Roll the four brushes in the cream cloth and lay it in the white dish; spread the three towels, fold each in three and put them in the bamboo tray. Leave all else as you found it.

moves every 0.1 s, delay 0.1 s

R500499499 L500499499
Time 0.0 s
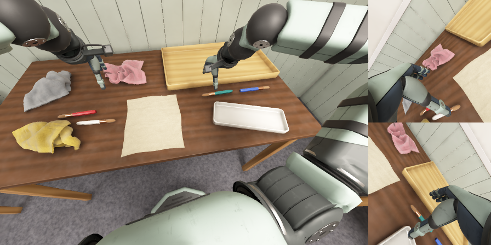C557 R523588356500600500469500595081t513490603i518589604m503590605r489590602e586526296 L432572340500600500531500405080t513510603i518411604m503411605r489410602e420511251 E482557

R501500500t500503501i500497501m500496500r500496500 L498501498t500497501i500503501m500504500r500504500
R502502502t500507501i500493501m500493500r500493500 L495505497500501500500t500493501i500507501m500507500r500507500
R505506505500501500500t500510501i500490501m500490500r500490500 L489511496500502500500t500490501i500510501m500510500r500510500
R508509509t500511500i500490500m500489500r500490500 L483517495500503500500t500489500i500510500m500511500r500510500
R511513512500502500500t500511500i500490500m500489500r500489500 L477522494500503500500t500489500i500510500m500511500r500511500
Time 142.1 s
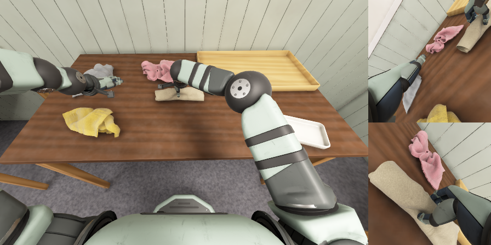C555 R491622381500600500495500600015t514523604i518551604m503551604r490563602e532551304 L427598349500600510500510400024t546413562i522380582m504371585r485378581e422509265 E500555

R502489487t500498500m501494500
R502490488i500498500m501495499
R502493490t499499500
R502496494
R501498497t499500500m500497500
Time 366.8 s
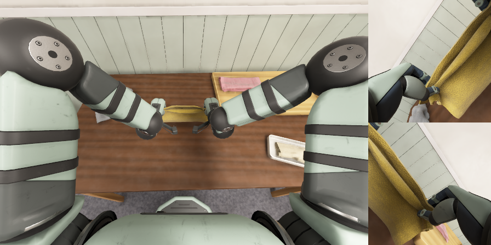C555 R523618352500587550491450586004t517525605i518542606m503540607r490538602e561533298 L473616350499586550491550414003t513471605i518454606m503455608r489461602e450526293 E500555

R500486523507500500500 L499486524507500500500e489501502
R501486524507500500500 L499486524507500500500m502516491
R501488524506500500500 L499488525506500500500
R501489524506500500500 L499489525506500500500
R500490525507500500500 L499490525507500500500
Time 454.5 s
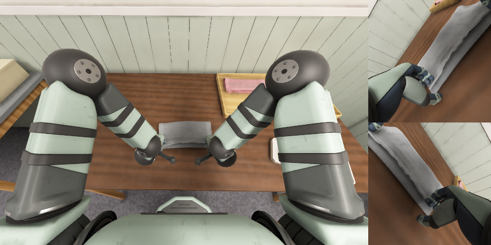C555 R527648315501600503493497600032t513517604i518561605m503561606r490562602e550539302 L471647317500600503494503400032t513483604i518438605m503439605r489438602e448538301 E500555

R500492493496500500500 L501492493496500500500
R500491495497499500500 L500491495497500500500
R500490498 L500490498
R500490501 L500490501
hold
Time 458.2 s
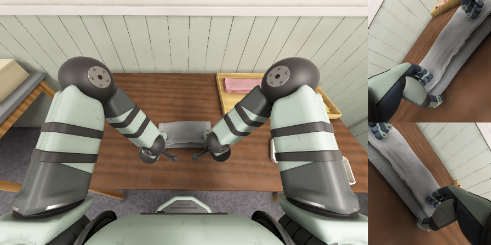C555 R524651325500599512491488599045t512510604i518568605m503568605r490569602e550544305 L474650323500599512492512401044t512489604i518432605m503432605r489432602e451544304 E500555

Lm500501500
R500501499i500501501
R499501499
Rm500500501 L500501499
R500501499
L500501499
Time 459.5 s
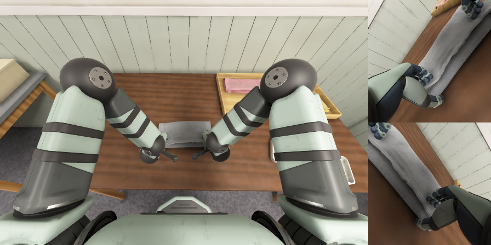C555 R524652325500599512491488599046t512510604i518568605m503568605r490569602e550545305 L474651323500599512492512401044t512489604i518433606m503432605r489432602e451544304 E500555

Rt500502500i500498500m500499500r500498500 Lt500498500i500503499m500502500r500502500
R500501500t500505500i500495500m500495500r500495500 L500501500t500495500i500506499m500505500r500505500
R499501501t500505500 L500501501
R499501501t500505500i500496500m500495500r500495500 L500501502t500495500i500505500m500505500r500505500
R500501501t500504500i500495500m500495500r500495500 L500501501i500505500m500505500r500505500
R500501501t500504500r500495500 L500501501t500497500i500505500m500505500r500505500
R500501501t500504500i500496500m500496500r500495500 L500501501t500496500i500505500m500505500r500505500
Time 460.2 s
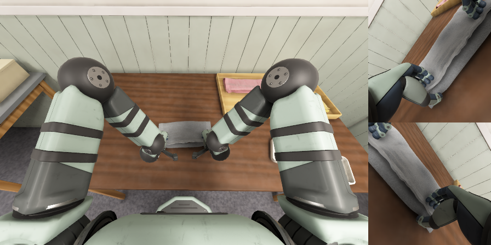C555 R524652326500599512491488599035t513515604i517563605m503563605r490563602e550545305 L474651325500599512492512401033t513484604i518438605m503437605r489438602e450544304 E500555

R500502501t500504500i500496500m500496500r500495500 L500501502i500505500m500505500r500505500
R500502502t500504500i500496500m500496500r500495500 L500502502t500496500i500505500m500505500r500505500
R500502502t500504500m500496501r500495500 L500502501t500496500i500506500m500504500r500505500
R500501501t500505500i500497501m500496501r500495500 L500501501t500496500i500506500m500504500r500505500
R500502501t500505500i500497501m500496501r500495500 L500501502t500496500i500506499m500504500r500505500
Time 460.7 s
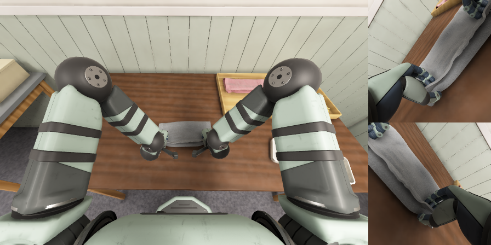C555 R524652328500599512491488599024t513521605i517557605m503557605r490557602e551545305 L474651326500599512491512401023t513480604i518444606m503444605r489446602e449544304 E500555

R499502502t500505500i500496500m500495500r500495500 L500502502t500495500i500507499m500504500r500505500
Rt500505500i500495500m500495500r500494500 L500502501t500495500i500507500m500504501r500505500
R500502500t500506500i500495500m500495500r500494500 L500501500t500495500m500504501r500505500
Rt500507499i500495500m500495500r500494500 Lt500494499i500507499m500504500r500506500
R500502499t500508499i500494500m500494500r500493499 L500502499t501493500i500509499m500506500r500506500
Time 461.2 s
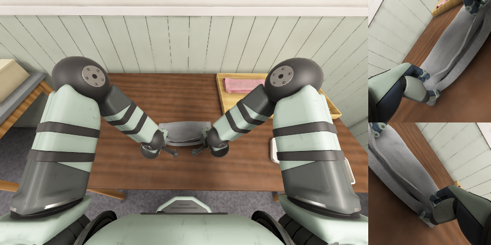C555 R523652330500599512491488599015t513524605i517552606m503552605r489550603e552545305 L474650328500599512492512401014t512476605i518450606m504449605r489453602e448544304 E500555

Rt500504499i500493500m500494500r500493499 Lt501493500r500506500
Ri500492499m501499499r500493499 Lt501498500i499503499m500506500r500506499
Rt500506499m501498499 Lt501487497i499509497m500504498
Rt501520494i500489496m501494497 L500502498t503473490i498516493m500509495
R500502497t503532487i499483492m500490496 Lt505462482i497521490m501512494
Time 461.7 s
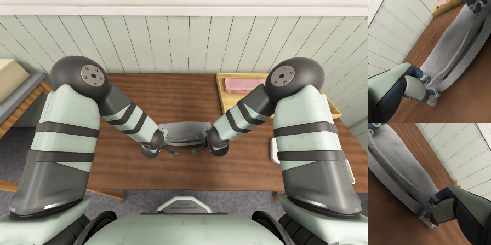C555 R523651330500599513491488599012t513523606i517548607m503549606r489542603e552544305 L474650328500599512492512401009t512476606i518457606m503452607r489461602e448543304 E500555

Rt504540479i498478488m500488494 Lt506460479i497520489m501512494
Rt504537480i498480489
Li497520489
hold
R501503499500500500500
Rt504536481
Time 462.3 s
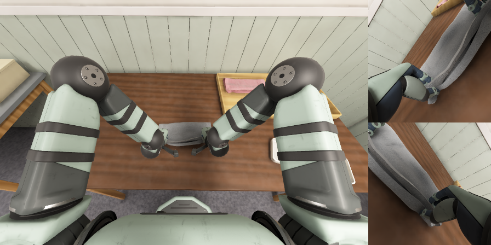C555 R523651330500599512491488599005t513529605i518545605m502546605r489542603e552544305 L474650328500599512492512401002t512472605i518459605m504457604r489461602e448543304 E500555

Rr501497499
R502502499 L500501499
R502499499i498479490 L500499500
R501496500 L500495501501499500500r501501500
R501489502502500500500 L500488502503499500500
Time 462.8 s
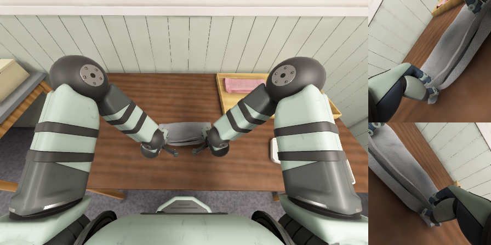C555 R523651329500599512490488599004t513529605i518545606m501546604r489542603e552544305 L474650328500599512492512401001t512472605i518459605m504457604r489461602e448543304 E500555

R501482503504500500500i498479489m503489495 L501482503505500500500
R501477505506500500500 L501476505506500500500
R500474507507500500500 L500474508508500500500
R500473508508500500500 L500474510509500500500
R500474510509500500500 L500474512509500500500
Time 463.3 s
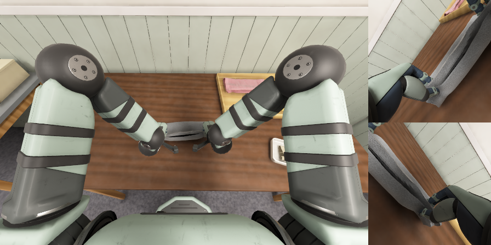C555 R524640333500598521490479597004t514529605i518545606m506546605r489542603e552537301 L474639331500597522492522403001t512472605i518458605m504457604r489461603e450536300 E500555

R500476512509500500500 L500475513508500500500
R500477513509500500500 L500477514508500500500
R500477515509501500500 L500478515509500500500
R500478516508501500500 L500478517509500500500
R500478518509500500500 L500479518508500500500
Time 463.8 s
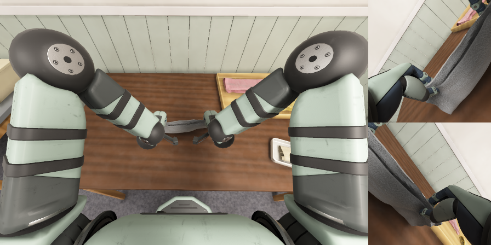C555 R524628341500593536491464593004t514530605i518546606m506546605r489542603e551531297 L474627340500593537492537407001t512471605i518458605m504457604r489461603e451530296 E500555

R500480518509500500500 L500480519508500500500
R500482519508500500500 L500482520509500500500
R500483520508500500500 L500483521509500500500t506464481
R500484521508500500500e509500500 L500485521507500500500
R500485522507500500500m498488494 L500485522507500500500
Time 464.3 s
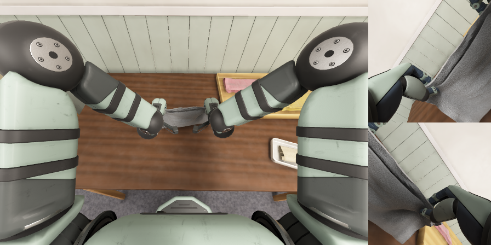C555 R524618352500587549491451587004t514530605i518546606m506546606r489542603e552527295 L474617351500587550492550414001t512471604i518458606m503456605r489460603e449527294 E500555

R499486522507500500500 L500485522507500500500
R499486523507500500500t504535481 L500486523507500500500
R499487524506500500500i498477489r500496499 L500487524506500500500e495503503
R500488525506500500500 L500488525506500500500e496504504
R500489525507500500500t504535481r501496499 L499490525506500500500
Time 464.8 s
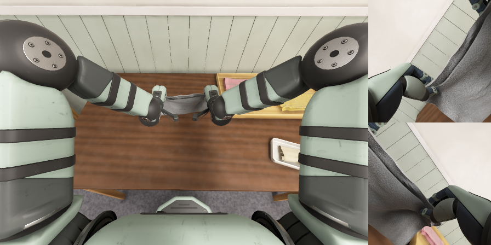C555 R524611365500581559491441580004t513530605i518547606m502547606r488542603e555528295 L474610364499580559492559420001t512471604i518457606m503456605r489460603e446527293 E500555

R500491525507500500500i498476488 L500491525507500500500i497523488
R500493525506500500500 L500492526507500500500
R500495524506500500500 L501494525506500500500
R500495525505499500500 L500496525505500500500
R499495526505499501500 L500496526505500500500
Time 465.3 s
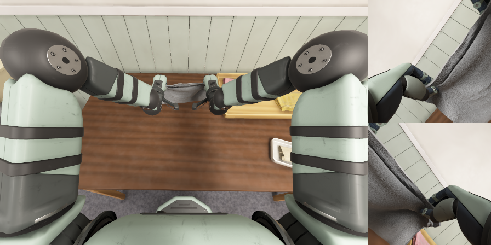C555 R523607379500574568491433573004t513530605i518547607m502547606r489541604e552530297 L474606379499574568492567427001t512470604i518457606m503456605r489460603e447530296 E500555

R500496526505500501500 L500496526505500500500
R500497525504500500500 L500497526505500500500
R500498523504500500500 L500498524504500500500
R500498520504500500500 L500498520503500500500
R500499514 L500498513503500500500
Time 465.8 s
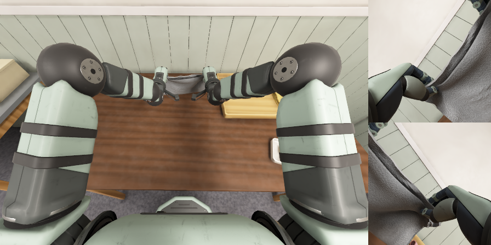C555 R523606393499569573491428568004t513531604i518547607m501547606r489541604e549536300 L474605393499568573492573432001t512470604i518457606m503455605r489460603e451536299 E500555

R500499508502500500500m503487493 L500499507
L500498503
Rr502492496 L500499500
hold
R500499499
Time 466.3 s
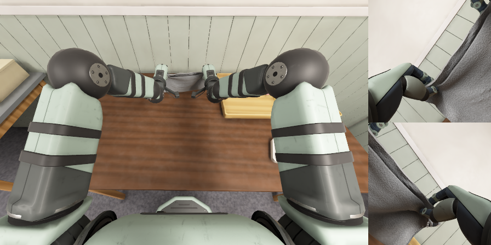C555 R523606397499567574491426567003t514530605i518547607m508546606r489540603e547539302 L474604396499567574492574433001t512470604i518457606m503455605r489460603e452539301 E500555

hold
hold
hold
hold
hold
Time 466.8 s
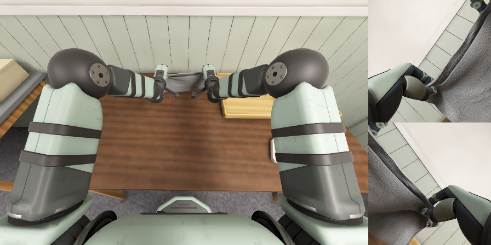C555 R523606397499567574491426567004t514530605i518547607m508546606r489539603e547539301 L474604396499567574492574433001t512470604i518457606m503455605r489460603e452539301 E500555

hold
hold
hold
hold
hold
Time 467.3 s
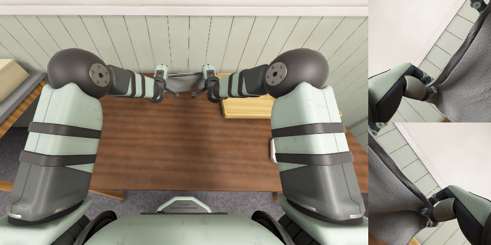C555 R523606397499567574491426567004t514530605i518547607m508546606r489539603e547539302 L474604396499567574492574433001t512470604i518457606m503455605r489460603e452539301 E500555

hold
hold
hold
hold
hold
hold
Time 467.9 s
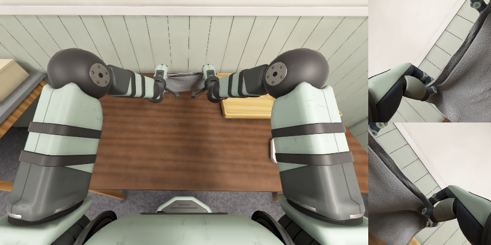C555 R523606397499567574491426567004t514530605i518547607m508546606r489539603e547539302 L474604396499567574492574433001t512470604i518457606m503455605r489460603e452539301 E500555

B500497500
B499490500
B497479500
B496469499
B495460499
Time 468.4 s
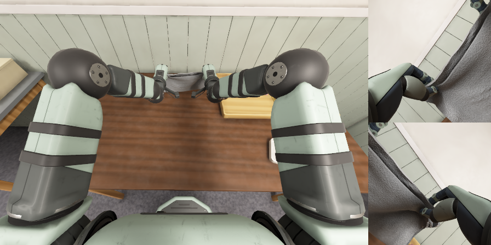C555 R524606397500567574490426567004t514530605i518547607m508546606r489539603e549539301 L475605396500567574492574433001t512470604i518457606m503455605r489460603e454539300 E500555

B494452499
B493446499
B493440498
B492436498
B492433499
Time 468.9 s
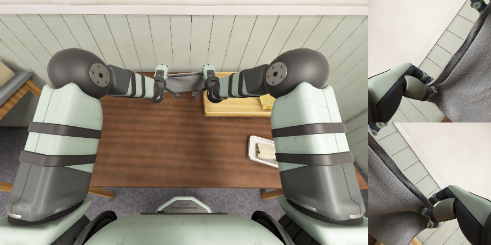C555 R524606397500567574491426567004t514530605i518547607m508546606r489539603e548539301 L474604396499567574492574433001t512470604i518457606m503455605r489460603e452539301 E500555

B492432499
B492432498
B491434498
B492437498
B493442499
